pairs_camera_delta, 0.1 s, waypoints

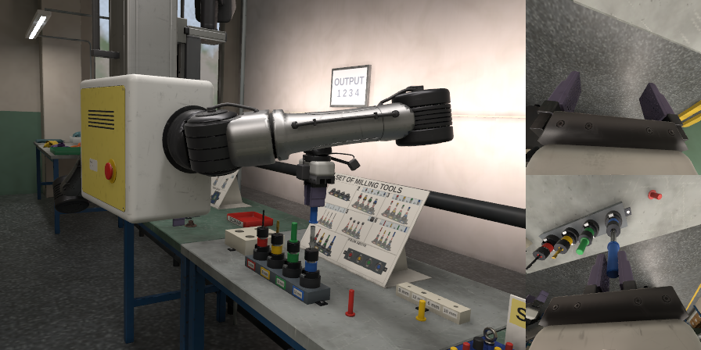R 130 67 1121, -4 99 13, 39 13 -91, 17. L -298 142 1444, -4 99 13, 62 13 -78, 94. Base. Camera 458, 4 -99 -13

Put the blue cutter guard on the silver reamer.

R: position x=+0 y=+0 z=+0 grip=-8 | L: position x=+0 y=-1 z=+0 | base forward=+0 left=+0 turn_left=+0.0
